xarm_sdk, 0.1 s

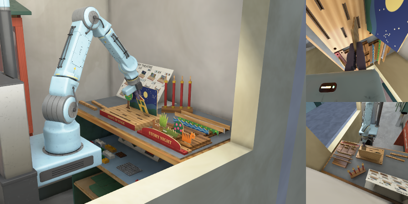R 558 102 159, 38 -1 -92, 92 -2 38, 3. Camera -467 -1150 603, 64 71 -28, 75 -67 1
arm.set_servo_cartesian([558.2, 102.4, 159.3, 157.6, 0.3, 88.8])
arm.set_gripper_position(33)

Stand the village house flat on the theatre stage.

arm.set_servo_cartesian([569.0, 102.2, 154.4, 158.0, 0.0, 88.7])
arm.set_gripper_position(0)
